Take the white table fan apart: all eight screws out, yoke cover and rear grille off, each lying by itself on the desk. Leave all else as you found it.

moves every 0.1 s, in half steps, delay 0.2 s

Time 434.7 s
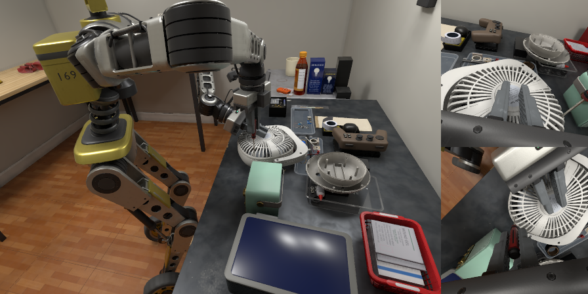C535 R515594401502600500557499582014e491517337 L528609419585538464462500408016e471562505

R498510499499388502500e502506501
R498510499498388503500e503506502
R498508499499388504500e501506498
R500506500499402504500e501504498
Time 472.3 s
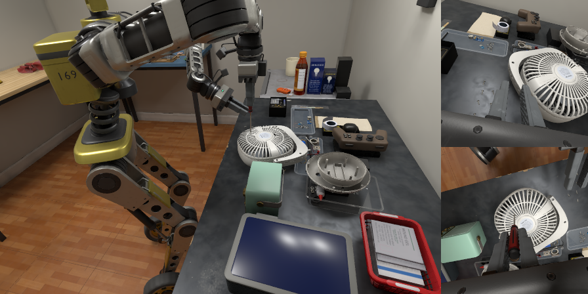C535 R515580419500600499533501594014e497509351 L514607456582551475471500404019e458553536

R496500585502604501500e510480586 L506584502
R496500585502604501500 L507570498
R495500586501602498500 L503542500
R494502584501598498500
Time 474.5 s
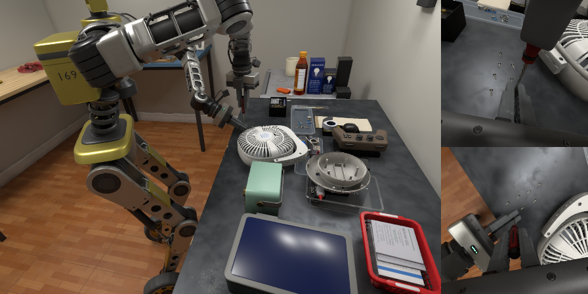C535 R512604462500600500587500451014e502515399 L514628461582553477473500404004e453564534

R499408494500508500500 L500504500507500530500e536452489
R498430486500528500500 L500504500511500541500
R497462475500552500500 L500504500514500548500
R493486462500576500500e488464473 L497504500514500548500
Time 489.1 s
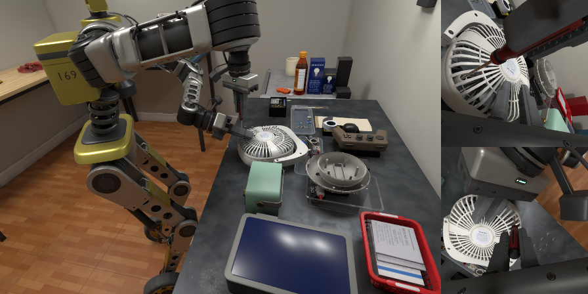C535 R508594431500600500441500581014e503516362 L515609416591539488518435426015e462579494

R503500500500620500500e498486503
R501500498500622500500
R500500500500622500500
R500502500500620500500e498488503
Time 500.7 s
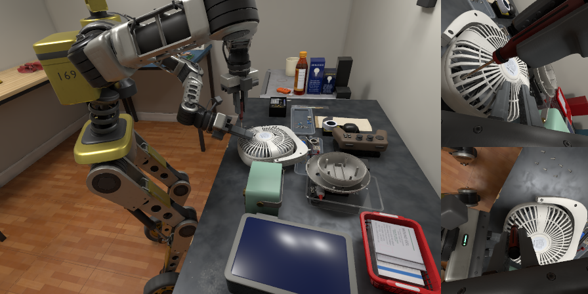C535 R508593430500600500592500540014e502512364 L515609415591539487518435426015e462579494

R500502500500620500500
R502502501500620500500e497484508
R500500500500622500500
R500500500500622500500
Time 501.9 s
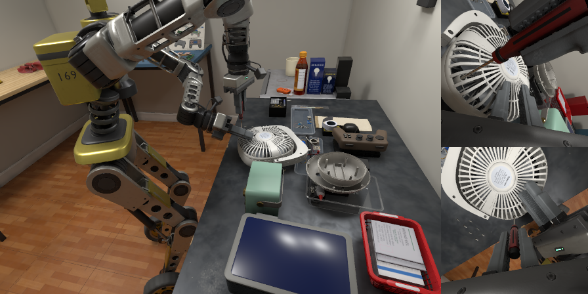C535 R508593431500600500435500424014e500503368 L515609415591539487518435426015e462579494

R498510499
hold
R498510499500500503500
hold
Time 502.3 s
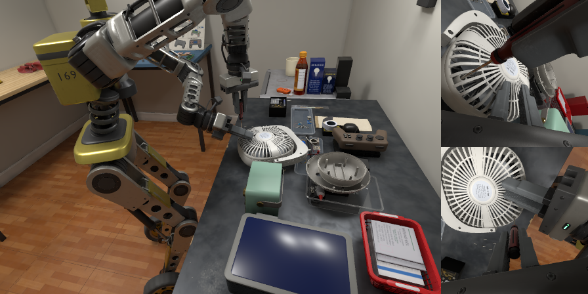C535 R508594431501600500409501458014e499501370 L515609415591539487518435426015e462579494

hold
R497510498500450503500
R497510498500400503500
R497510498499378502500e508522489
R498510499499376502500e508522493
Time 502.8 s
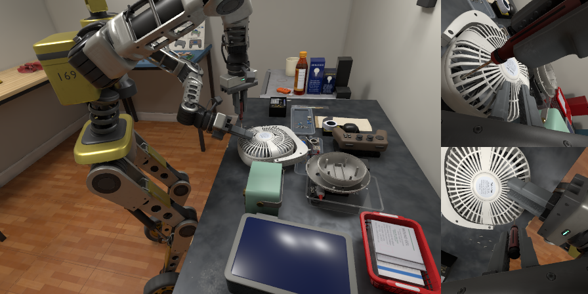C535 R508594431501600500421501438014e500502369 L515609415591539487518435426015e462579494

R500510497499376502500e506520489
R500510497500376503500e506522489
R500510497500376503500e506522489
R498510499499376502500e506522492
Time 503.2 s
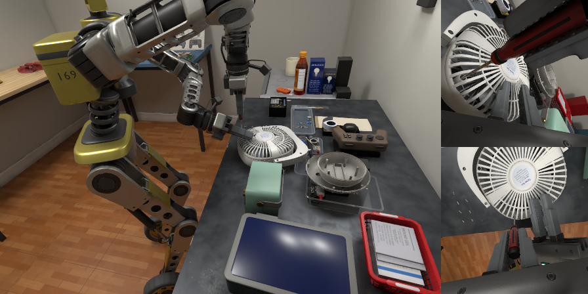C535 R508594431501600500498500400014e501506367 L515609415591539487518435426015e462579494

R498510499499376502500e505520494
R500510497499376502500e505520494
R500510497500376503500e504522491
R500510497500376503500e504518495
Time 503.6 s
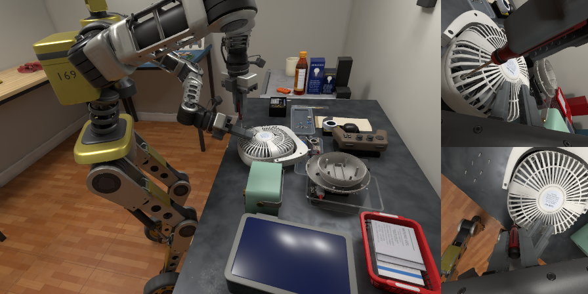C535 R508594430501600500577499436014e501509365 L515609415591539487518435426015e462579494

R498510499499374502500
R498510499499374502500
R498510499498376503500
R498510499498376503500e504516495
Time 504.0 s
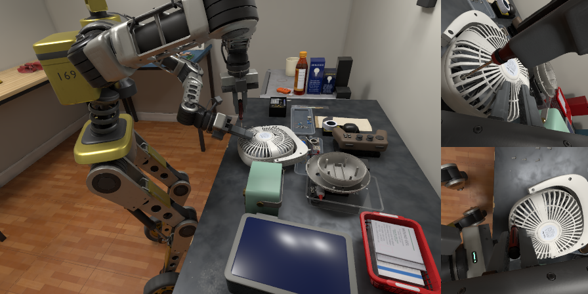C535 R508594430502600500598498521014e502511364 L515609415591539487518435426015e462579494

R498510499499376504500e502512497
R500510497500376503500e501510498
R498510499499376502500
R498510499499376502500
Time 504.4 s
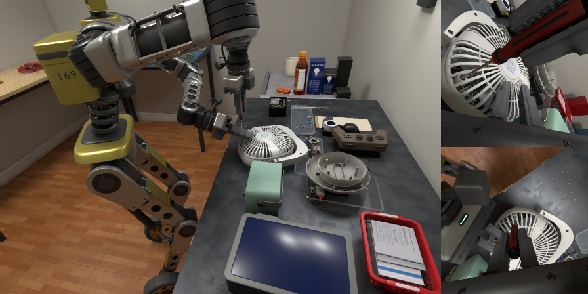C535 R508594431501600500545499589014e502514363 L515609415591539487518435426015e462579494

R498510499498376503500
R498510499498376503500
R498508499499376502500e502508501
R498506499500392503500
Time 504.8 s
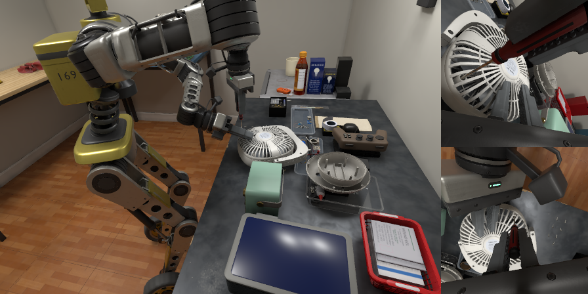C535 R508594431501600500459501591014e503516362 L515609415591539487518435426015e462579494

R501502498500474503500
R503498500500564503500
R503498500500610503500e499492504
R503500500499620502500
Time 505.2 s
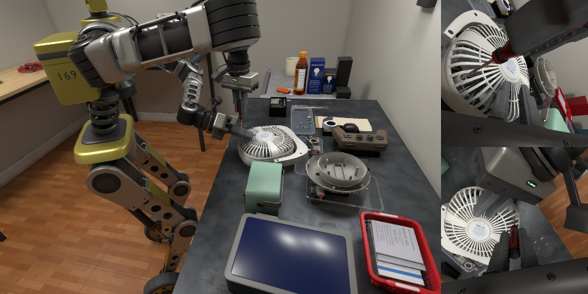C535 R508593431501600500426500567014e503517362 L515609415591539487518435426015e462579494

R501500498500620500500
R501500498500620500500e497488500
R501500498500622500500
R500500500500622500500
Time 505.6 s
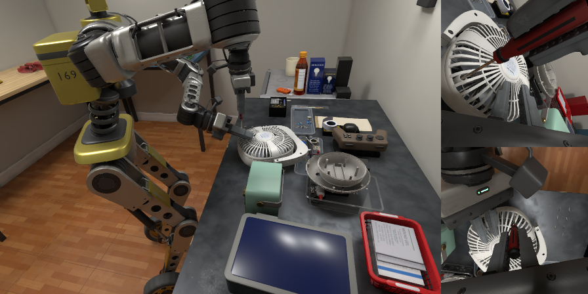C535 R508593430500600500504500600014e503515362 L515609415591539487518435426015e462579494

R500502500500622500500e499490502
R500502500500620500500
R502500501500620500500e498486503
R501500498500622500500
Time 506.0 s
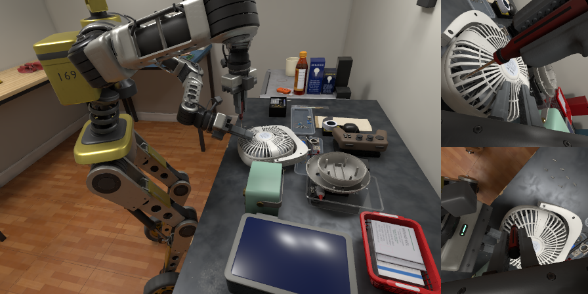C535 R508593430500600500581500559014e502513363 L515609415591539487518435426015e462579494

R501500498500622500500e496484505
R500502500500620500500
R500502500500620500500
R502500501501622498500e497486508
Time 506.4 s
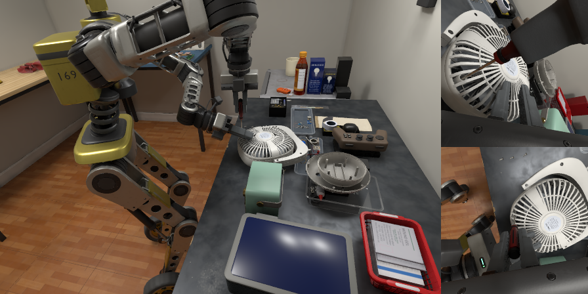C535 R508593430500600500597500474014e502510364 L515609415591539487518435426015e462579494

R502500501500622500500
R500500500500622500500e494480511
R500502500500622500500
R500502500500620500500
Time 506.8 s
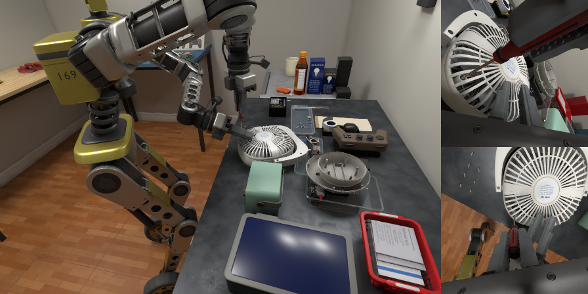C535 R508593431500600500540500408014e501507366 L515609415591539487518435426015e462579494

R502500501502620501500e494480511
R503500500500622500500
R503502500500622500500e500500503
R500506500500612500500
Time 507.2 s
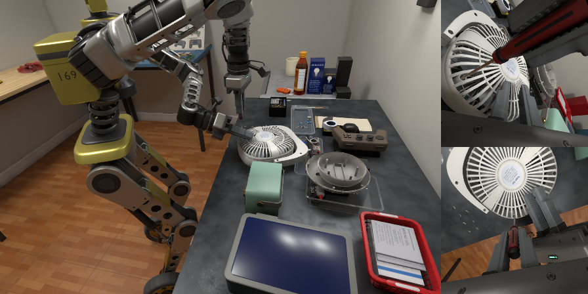C535 R508593431500600500453500412014e500503368 L515609415591539487518435426015e462579494

R498508499500572500500
R497510498
hold
R498510499500500503500
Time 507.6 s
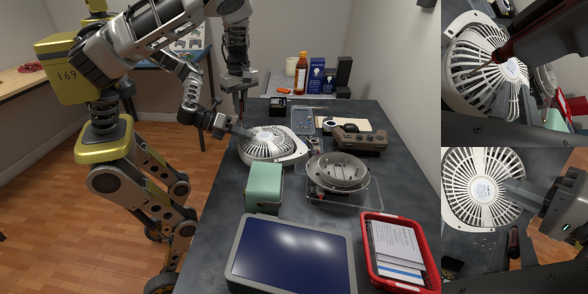C535 R508594431501600500409501458014e500502369 L515609415591539487518435426015e462579494

hold
hold
R498510499500448503500
R497510498500398503500
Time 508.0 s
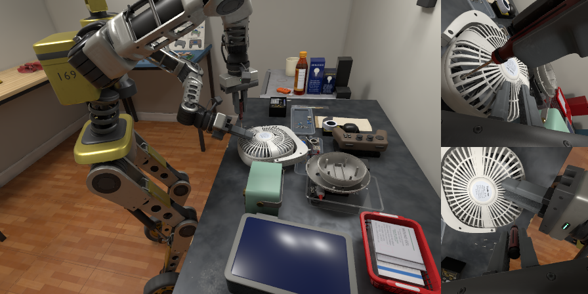C535 R508594431501600500409501459014e500502369 L515609415591539487518435426015e462579494

R497510498499380502500
R497510498499378502500
R500510497498376503500e506520492
R500510497499376504500e505518494
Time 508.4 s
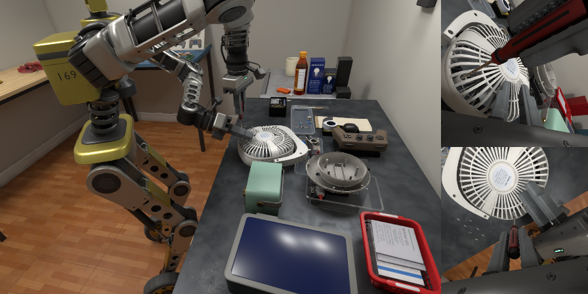C535 R508594431502600500455501411014e500505367 L515609415591539487518435426015e462579494

R498510496499376502500e504518491
R497510498499374502500e506522489
R500510497499374502500e505520494
R500510497498376503500e504516495
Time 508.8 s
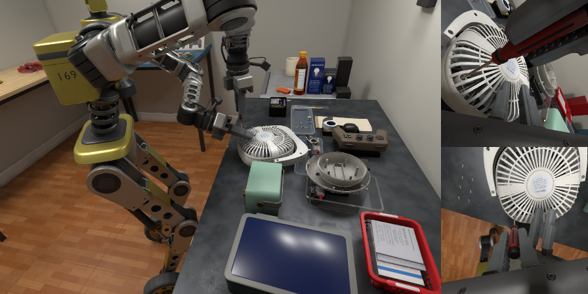C535 R508593430502600500541500409014e501508365 L515609415591539487518435426015e462579494

R500510497499376502500e504516495
R500510497499376502500e504518495
R500510497499376502500e504518495
R500510497498376503500e504516495
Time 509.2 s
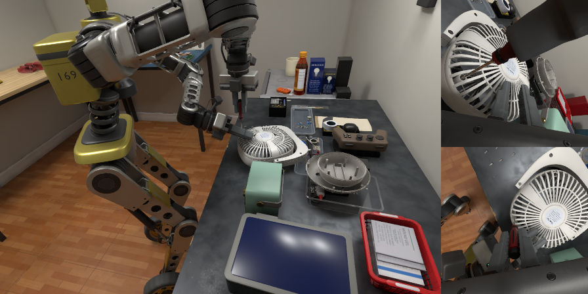C535 R508593430501600500597499476014e502511364 L515609415591539487518435426015e462579494

R498510499498376503500e504516498
R498510499499376502500e504518495
R498510499499376502500e502512497
R498510499498374503500e502510497
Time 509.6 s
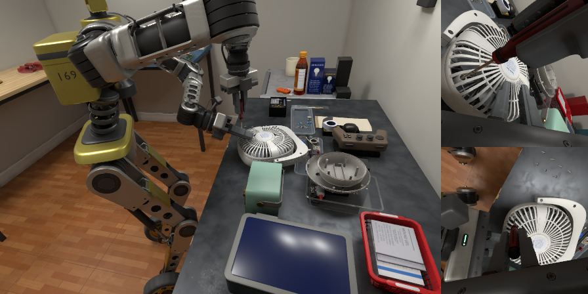C535 R508593430501600500580499560014e502513363 L515609415591539487518435426015e462579494

R498510499498374503500e503512500
R498510499498376503500
R498510499499376504500
R498510499500376503500
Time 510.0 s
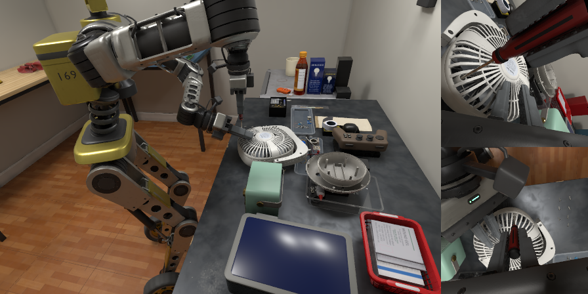C535 R508593431501600500502500600014e502515363 L515609415591539487518435426015e462579494

R498508499499376502500e501508498
R498506499499392502500e502506501
R501502498499474502500
R502500497500564503500
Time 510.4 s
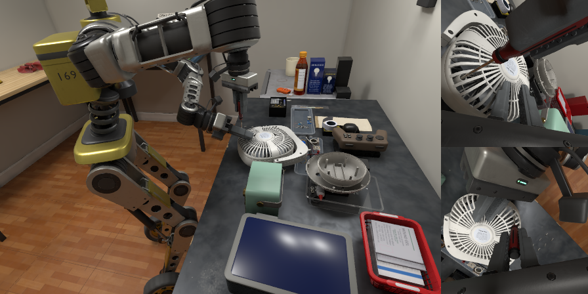C535 R508593431501600500424501565014e503517362 L515609415591539487518435426015e462579494

R503498500500610503500e499492502
R501498498499620502500
R501500498500622500500e498486506
R501500498500622500500
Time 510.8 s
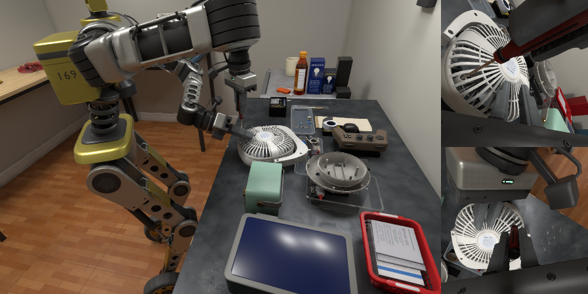C535 R508593431500600500460500592014e503517362 L515609415591539487518435426015e462579494

R500500500502620501500
R502502501502620501500
R503502500500622500500e498486503
R501500498500622500500
